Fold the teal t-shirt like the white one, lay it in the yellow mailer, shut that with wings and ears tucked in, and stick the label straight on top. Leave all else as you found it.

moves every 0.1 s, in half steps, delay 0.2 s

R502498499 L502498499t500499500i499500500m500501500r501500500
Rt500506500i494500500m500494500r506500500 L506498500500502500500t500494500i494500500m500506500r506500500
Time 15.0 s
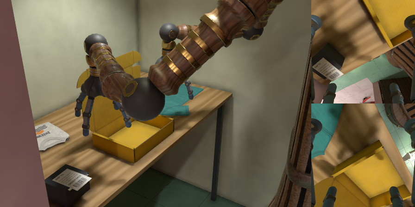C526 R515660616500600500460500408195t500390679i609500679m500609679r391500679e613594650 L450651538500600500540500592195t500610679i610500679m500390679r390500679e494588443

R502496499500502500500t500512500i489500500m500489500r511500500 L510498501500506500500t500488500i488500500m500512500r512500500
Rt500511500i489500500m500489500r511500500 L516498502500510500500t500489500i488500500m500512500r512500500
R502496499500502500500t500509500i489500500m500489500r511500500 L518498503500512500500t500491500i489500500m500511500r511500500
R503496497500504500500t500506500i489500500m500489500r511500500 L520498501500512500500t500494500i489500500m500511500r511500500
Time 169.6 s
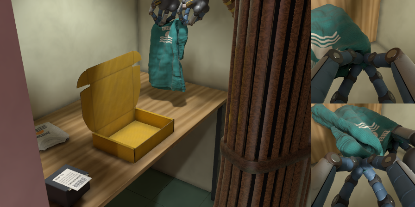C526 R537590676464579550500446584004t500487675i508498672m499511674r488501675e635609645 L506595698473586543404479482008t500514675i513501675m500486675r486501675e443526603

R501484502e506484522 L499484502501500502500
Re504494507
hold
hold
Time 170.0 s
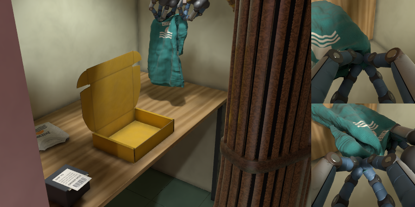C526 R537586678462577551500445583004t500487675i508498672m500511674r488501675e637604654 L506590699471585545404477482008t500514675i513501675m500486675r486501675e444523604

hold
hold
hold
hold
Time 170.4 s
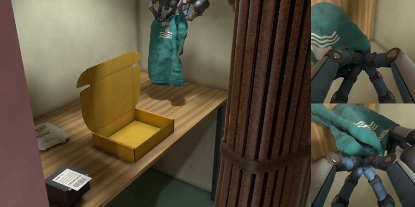C526 R537586678462577551500445583004t500487675i508498672m500511674r488501675e637603654 L506591699471585545404477481008t500514675i513501675m500486675r486501675e444523604

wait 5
R512500503 L509500505
R523502508 L520502512
R531504515501502498500 L527504516501500498500
R535504518 L530506519e519504522
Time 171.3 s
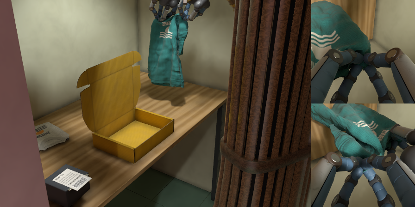C526 R538586678462577551500445583004t500487675i508498672m500511674r488501675e638604654 L507591700471585545404477481008t500514675i513501675m500486675r486501675e444523605

R536504520501502496500 L532508521499502498500e522502525
R536506520499502496500 L535508522499502498500
R538508521499502496500 L537508525501500496500
R539510523e536502489 L539510525501500496500
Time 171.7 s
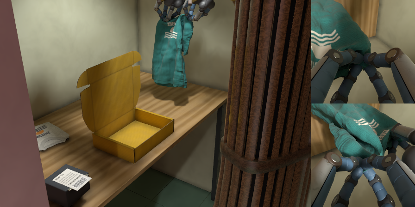C526 R546587684465578552500445583004t500487675i508498672m500511674r488501675e645605651 L514592705474586544404479482008t500514675i513500675m500486675r486501675e451524611

R541510526501502496500 L538512527
R543510526501502496500 L538512529501502498500
R542512528499502496500 L540514530499502496500
R540514528499502496500 L538514529
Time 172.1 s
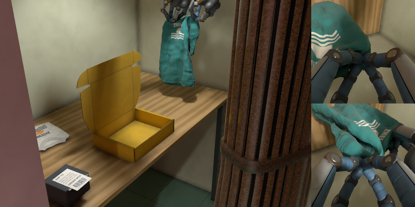C526 R554590689467579552499445583004t500487675i508498672m500511674r488501675e650606649 L522595711475586544403481482008t500514675i513500675m500486675r486501675e456526616

R538514527499502496500e532500488 L536516529501500496500e534508526
R538514527501502496500e532498490 L536516529501502496500
R538516529502502494500 L535516530501502496500
R536518529 L533516530501500496500
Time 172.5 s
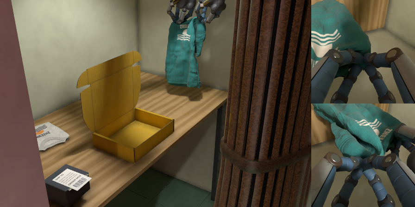C526 R562593696470580552499445584004t500487675i508498672m500511674r488501675e657607645 L531598718478588543403484483008t500514675i513500675m500486675r486501675e464528622

R534518528499502496500 L529516529501500496500
R532518526499502496500 L528520526501502496500
R529518524501502496500 L527520524501502496500
R525518523501502496500e521496493 L525518523
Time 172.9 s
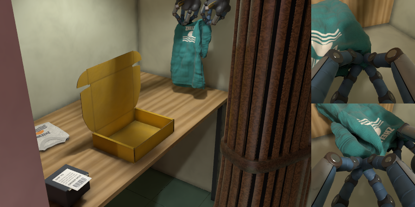C526 R570598703474581552498446584004t500487675i508498672m500511674r488501675e663608642 L538602725481589542402487483008t500514675i513500675m500486675r486501675e472531627

R523516521501502496500e519494497 L521518520501500498500
R522516518e516496494 L520518518
R519516515501502498500e512500495 L516516517501502498500
R515512512e507498498 L513512514501502498500
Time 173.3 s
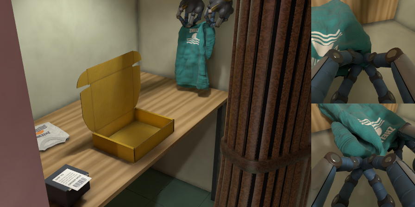C526 R576602709476582552497445584004t500487675i508498672m500511674r488501675e668608639 L544607730483589542402489484008t500514675i513501675m500486675r486501675e478534630

R507506504501500498500e504498501 L507506506501500498500
R502500499e499498502
hold
hold
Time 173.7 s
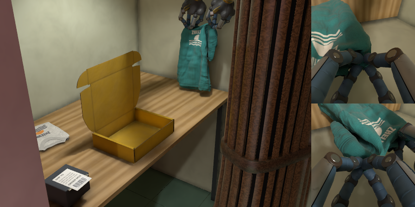C526 R579605712478582552497446584004t500487675i508498672m500511674r488501675e670608637 L547610733484590542402490484008t500514675i513501675m500486675r486501675e483535632

hold
R498506491 L496506493
R494516486501500498500 L493516488
R490520483 L490522483501500498500
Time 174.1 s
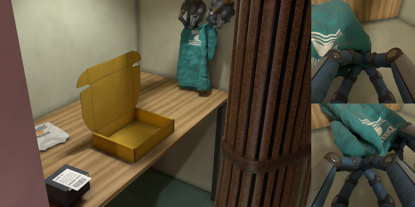C526 R579605711478582552497446584004t500487675i508498672m500511674r488501675e670609637 L547610733484589542402490484008t500514675i513501675m500486675r486501675e482536632

R489522480501500498500 L488522482
R489524478 L488524482e490510491
R489526478499502498500 L489524480
R489528478 L489526478501502498500
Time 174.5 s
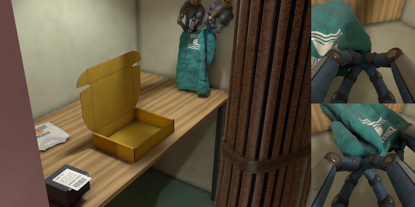C526 R577610708479582552496446584004t500487675i508498672m500511674r488501675e669610634 L545615730485590542402491484008t500514675i513501675m500486675r486501675e480538630

R487530478501500496500e498506491 L487528478
R486530475501500496500 L485530477
R485530473 L486530475499500498500
R485532471499500498500 L484530475
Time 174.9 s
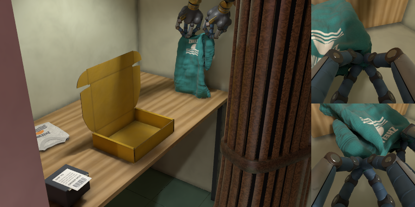C526 R574617704481583552495446584004t500487675i508498672m500511674r488501675e668612629 L543621726486590542401492485008t500514675i513501675m500486675r486501675e476541627

R483534470 L483530472
R483534470499502496500 L483534470501500498500e482516483
R482534468 L481534472
R480534466499500496500 L481532472
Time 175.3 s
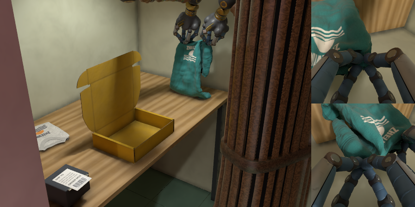C526 R570625698483584552495447584004t500487675i508498672m499511674r488501675e667614625 L539629720487590541401493485008t500514675i513501675m500486675r486501675e471547622

R482536468 L482534468499500498500
R480538468499500498500 L480534468
R480538466499500498500 L480536468
R479538463499500496500 L480536468501500498500
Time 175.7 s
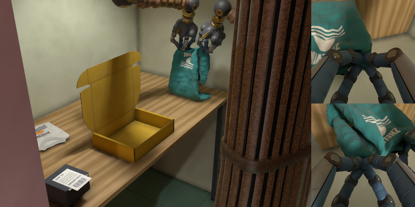C526 R567633693485584552494447585004t500487675i508498672m499511674r488501675e667615624 L536636715489591541401494485008t500514675i513501675m500486675r486501675e468550619

R480538466 L480536468
R479538465499502496500 L480538468499502498500
R480540466 L479538469e482516474
R480540466499500496500 L480538468501500498500e484516475
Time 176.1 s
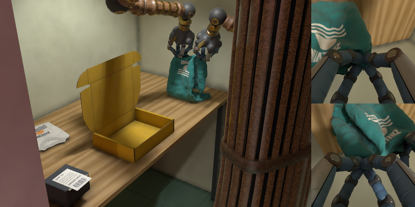C526 R562641686488585552493447585004t500487675i508498672m499511674r488501675e666616622 L531644709490591541401496485008t500514675i513501675m500486675r486501675e464555613

R480540466 L480538468501500498500
R479540463499500498500 L482538468499500498500
R481542464499500496500 L482538468499500498500
R480540466499500496500 L480538468
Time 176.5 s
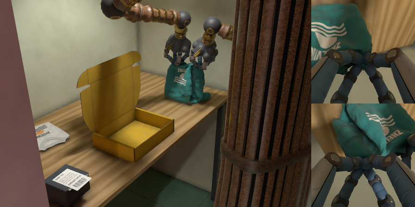C526 R557652678491586551492448585004t500487675i508498672m499511674r488501675e663617620 L526654701492591540401498485008t500514675i513501675m500486675r486501675e459560605

R480540466 L480538468501500498500
R482540466499502498500 L482538468
R482538466499500496500 L482538468499500498500
R480538468499500496500 L482536468
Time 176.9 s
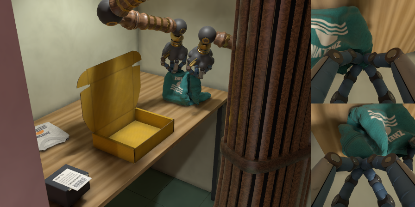C526 R553661671494586550491449586004t500487675i508498672m499511674r488501675e659618619 L522663695493591540401499486008t500514675i513501675m500486675r486501675e456565598

R480538468 L482536468e488512476
R480536466499500498500 L481534470501500498500e488510476
R482534468499500496500 L481532470
R482534468 L481532470
